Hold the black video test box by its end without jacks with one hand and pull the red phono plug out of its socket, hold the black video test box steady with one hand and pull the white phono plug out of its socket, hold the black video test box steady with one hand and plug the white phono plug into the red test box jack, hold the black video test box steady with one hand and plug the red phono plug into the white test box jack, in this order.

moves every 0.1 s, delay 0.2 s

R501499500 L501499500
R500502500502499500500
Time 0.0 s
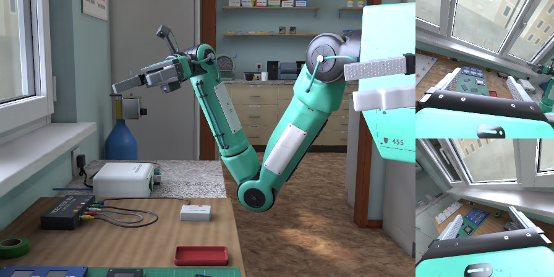C510 R460516509437523426429520567110e535586557 L541509392403516520517478596110e669535339

R498508499506498500497
R497514498511496500500
R495519498514495500500
R494522498516495500500
R493523498517494500496
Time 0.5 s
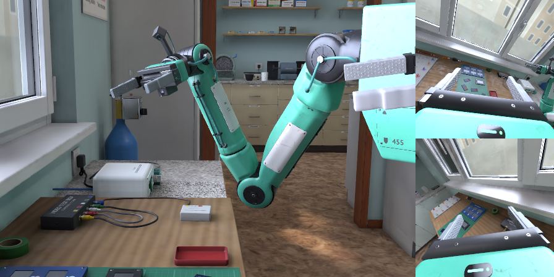C510 R458521508441534427425511566107e535583562 L541509392403516520517478596110e669535339

R493524498518494500500
R493524497518494500500
R493524497517494500500
R492523497517493499495
R490524497517492498500
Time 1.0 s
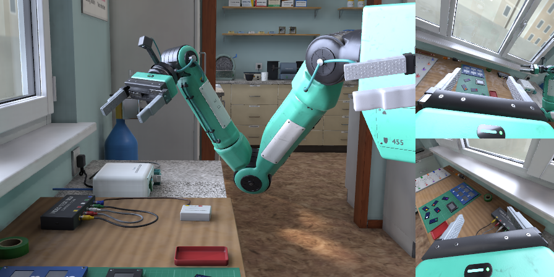C510 R454534506448556435419492558103e532576573 L541509392403516520517478596110e669535339

R489524496516491497497 L501499501
R487524495514490496500
R486524494513489495500e478479506
R485524493512488494500
R483523492511488492495
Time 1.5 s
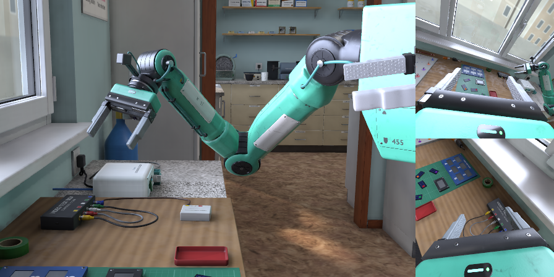C510 R447548504463575446409483539095e523565579 L541509393403516520517478596110e669535339

R481523491509488491500
R480523490508487491497
R478525490508488491500
R476526492507489492500e471480484
R477527494505492494500
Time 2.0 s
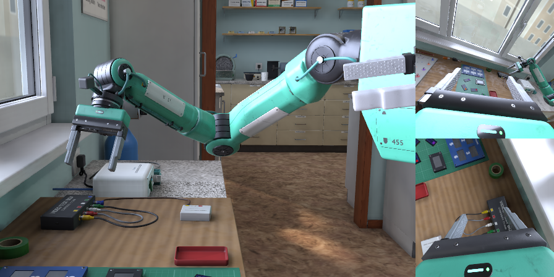C510 R436561499488588454401494515087e508551578 L541509393403516520517478596110e668535339

R479527495502496497500
R482524496501499499500
R485520497
R491512498
hold
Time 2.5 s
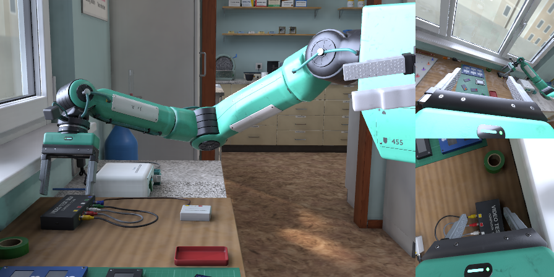C510 R424575497498591458400501507087e500549571 L541509393403516520517478596110e669535339

R501499499
hold
hold
hold
R501498500
R502497500
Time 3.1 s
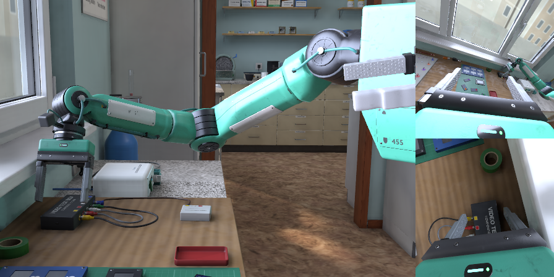C510 R423576496497591458400500507087e500549570 L541509393403516520517478596110e669535339

hold
hold
R501498501
Re498494503
R501498500e496483510
Re494473515
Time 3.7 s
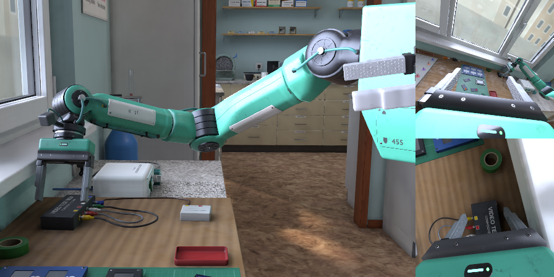C510 R423576496497591458400500507087e500548571 L541509393403516520517478596110e669535339

Re494469515
Re494469513
R501498501e495474510
Re497487504
hold
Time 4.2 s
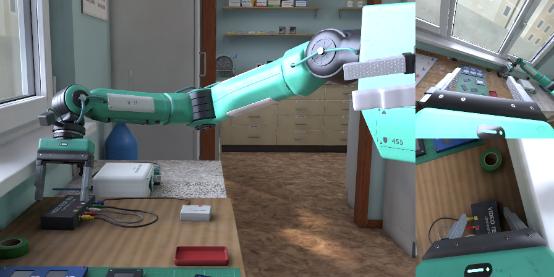C510 R424576496497591458400500507087e497533578 L541509393403516520517478596110e669535339

hold
hold
R504506497500499501500
R505513494
R504518492
R502518491
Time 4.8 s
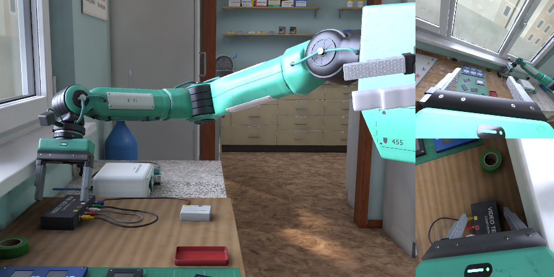C510 R424578495497591458400500506087e497533578 L541509393403516520517478596110e669535339

R502516491
R501513493
R501508496
hold
hold
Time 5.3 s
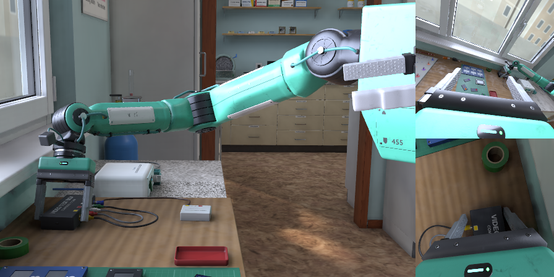C510 R424587491497591458400500506087e497539575 L541509393403516520517478596110e669535339

R502498501500499500460
R502498501500499500460
R501499500500500500460
R501499500500500501490
R501499500500500501490
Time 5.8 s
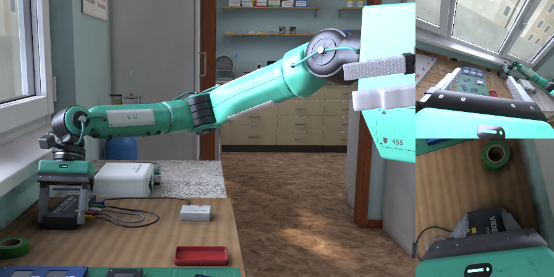C510 R424587491498591458400500506070e497539575 L541509393403516520517478596110e669535339

R501499500500500500490
hold
hold
hold
hold
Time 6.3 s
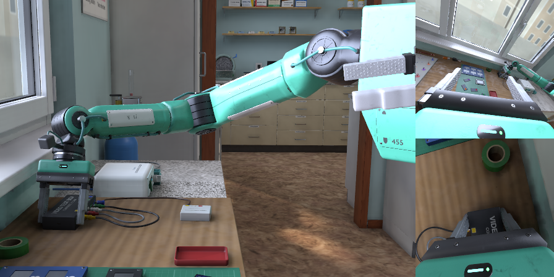C510 R424587491498591458400500506070e497539575 L541509393403516520517478596110e669535339

hold
R503498497 L496501510499501498496
R504496493 L489503521497502495488
R505495490 L480504532496502492500
R505494488 L476505540495503489491
R507495486 L474506544495504488500e431489505
R508495484 L474506545495504488492e431487510
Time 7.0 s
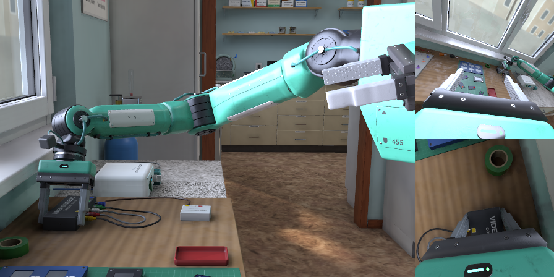C510 R426586487497591458400500506070e497539573 L533511405406527523518481596089e650534338

R508496483 L475507544494503489500e433484514
R508497483500501500500 L475507544494503489491e437480516
R510497483 L475511543495503489500e441484521
R511497484501501500500 L475514543495504490491e446488525
R513498486501502500500 L476518542495504492500
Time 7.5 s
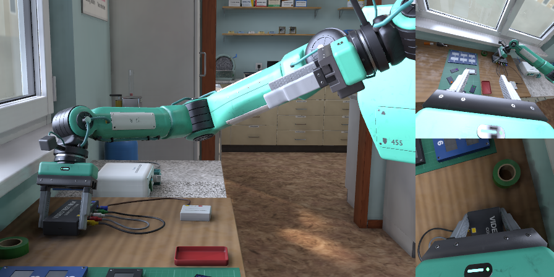C510 R429585478497590457400500506070e495542569 L519516428416548525520486597072e615525346

R515497487500503500500 L477522540496503494491
R516498489500503500500 L478526538496503496500
R517498491500503500500 L479530536496503497491
R518498493500504500500 L481534533497502498500e475514528
R519498495500505500500 L482537531497502500491e481520527
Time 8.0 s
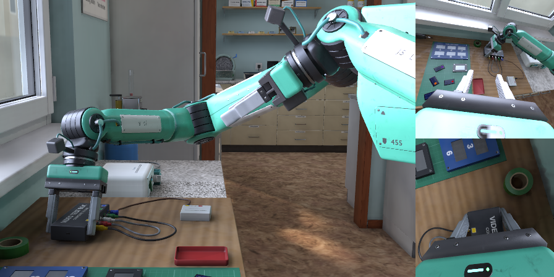C510 R436585472495591458401500511070e496544569 L506529449423559525525492596045e595524361

R520497496501505500500e505503504 L483539528498502501500e486522525
R520497497501505500500 L484541526498502502492e489523523
R519498498500505500500 L485542525498502503500e492526523
R519499498500505500500 L485541525498503503494
R519498499500505500500 L484540524499502502500
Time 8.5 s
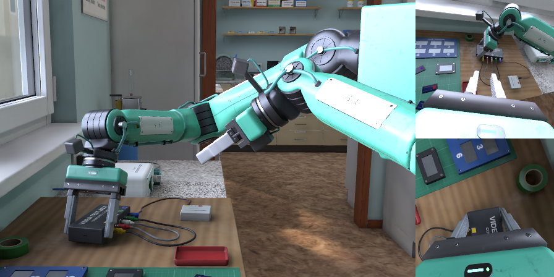C510 R446585470491591459402500521070e498544572 L496550464423559525528496596028e587535374

R520498499501505499500 L483538521499501502496
R519498499501505499500 L483535518499501502500
R518498498501505500500 L482532515499501502500
R516500499500504500500 L480529512e495514522
R513502499 L479525509e495512521
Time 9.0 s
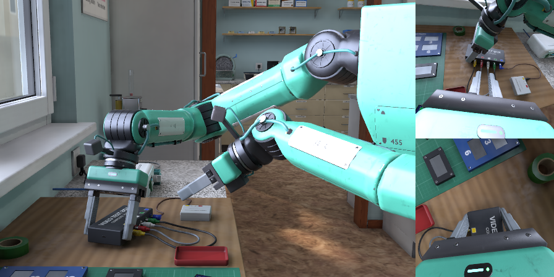C510 R455585469487591460405500530070e500544575 L486570475422558526531500595018e583544386

R509504500 L481520507
R507504499 L486515505
L493508502
hold
hold
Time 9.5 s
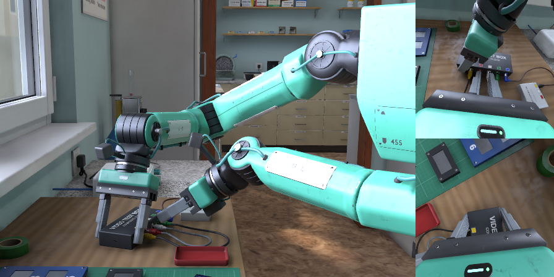C510 R459587468487591460405500531070e501544576 L477580479422558526531500595018e581548395

hold
hold
L501498499
L502497499
hold
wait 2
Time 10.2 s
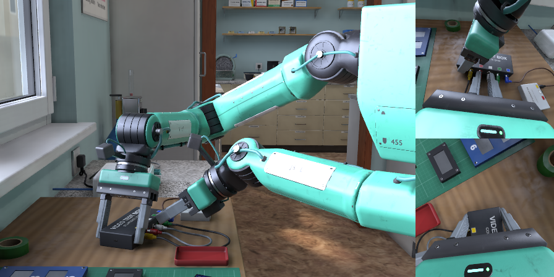C510 R459587468487591460405500531070e501544576 L477580478422557526531500595018e581548394

L495504497
L490509494500499500500
L490512495
L494512499
L498509500
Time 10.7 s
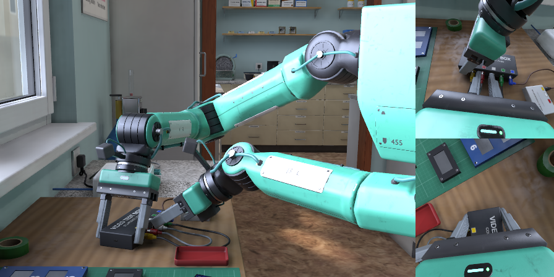C510 R459587468487591460405500531070e501544576 L474583477422558525530500595018e581548396

L500504500
hold
hold
L501499500500500501482
hold
hold
